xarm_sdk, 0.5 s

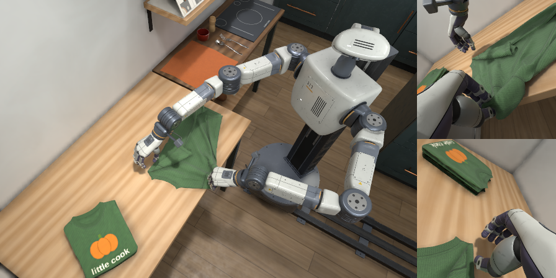R 842 -138 862, 9 7 -99, 99 6 9, 34, tips 15 22 125, 21 72 126, 4 72 125, -12 72 122, -27 74 109. L 630 57 840, 10 -19 -98, -68 70 -21, 0, tips 15 -39 125, 22 -53 126, 4 -52 126, -13 -47 122, -28 -49 109. Base. Camera 981 457 1917, -33 -46 -83, -87 50 7
right.set_servo_cartesian([842.3, -137.5, 861.7, 174.8, -3.4, 94.1])
right.set_gripper_position(303)
right.move_thumb(14.8, 22.4, 124.7)
right.move_index(21.2, 71.5, 125.6)
right.move_middle(4.3, 71.6, 125.1)
right.move_ring(-12.3, 72.0, 121.8)
right.move_little(-27.4, 74.1, 108.8)
left.set_servo_cartesian([630.3, 57.2, 840.2, -168.1, -3.2, -136.7])
left.set_gripper_position(0)
left.move_thumb(15.1, -39.1, 124.9)
left.move_index(22.5, -53.0, 126.2)
left.move_middle(4.1, -52.1, 125.6)
left.move_ring(-12.8, -47.2, 121.8)
left.move_little(-27.7, -49.1, 109.4)
base.move(0.0, 0.0, 0.0)

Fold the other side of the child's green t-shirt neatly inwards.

right.set_servo_cartesian([818.9, -162.5, 916.8, 177.0, -2.7, 91.9])
right.set_gripper_position(304)
right.move_thumb(14.7, 22.5, 124.7)
right.move_index(21.2, 71.7, 125.6)
right.move_middle(4.5, 72.1, 125.7)
right.move_ring(-12.1, 72.5, 121.8)
right.move_little(-27.6, 73.4, 109.0)
left.set_servo_cartesian([630.3, 57.6, 840.1, -168.1, -3.2, -136.7])
left.move_thumb(19.0, -71.0, 109.5)
left.move_index(19.3, -34.7, 118.1)
left.move_middle(4.2, -42.9, 120.7)
left.move_ring(-12.8, -47.8, 121.7)
left.move_little(-27.6, -49.8, 109.4)
